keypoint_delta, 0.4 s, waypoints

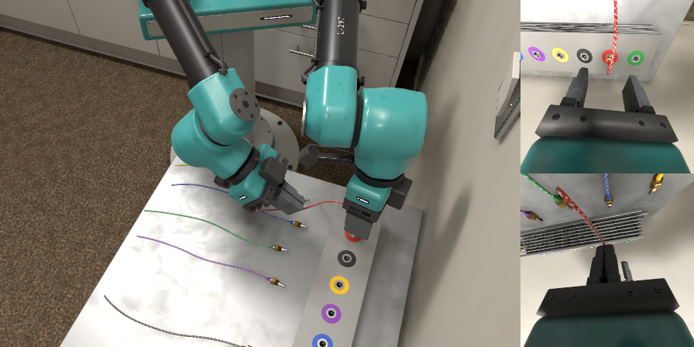R 57 650 409, 74 61 -27, 34 0 94, 1. L 168 610 367, 1 100 -10, 52 8 85, 56. Camera 739, 0 81 59, 100 -1 0

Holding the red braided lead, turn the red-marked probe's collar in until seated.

R500501500499498496503498504 L494531500494499509501502505
